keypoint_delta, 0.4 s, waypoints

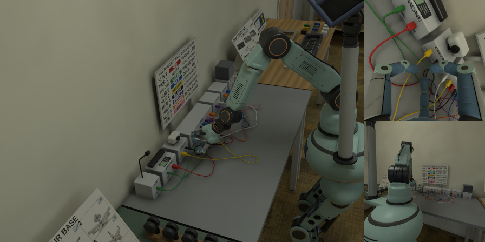R -24 1065 1388, -60 76 22, 4 -25 97, 25, tips 0 -20 132, 18 10 133, -18 11 132. Base. Camera 1977, -5 55 83, 100 9 0

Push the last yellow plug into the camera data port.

R562429478495496489491497489t500500500i500500500m500500500
